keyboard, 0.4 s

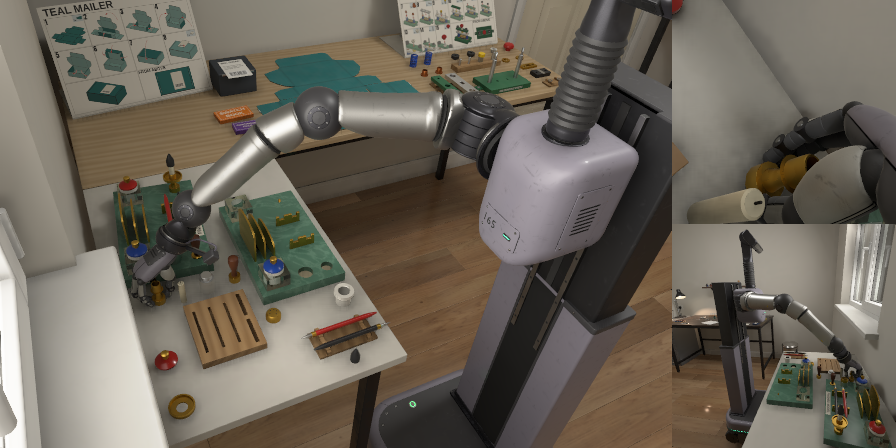R -302 841 736, 1 100 1, -84 1 -54, 22, tips 12 20 104, 20 54 105, 5 54 105, -8 34 55. Base. Camera 854, 4 65 76, 100 -6 0

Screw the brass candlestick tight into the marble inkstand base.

> r51 w1 q6 x17 thumb 0 6 -2 index -1 -4 -2 middle -1 -5 -3 ring 0 0 -3
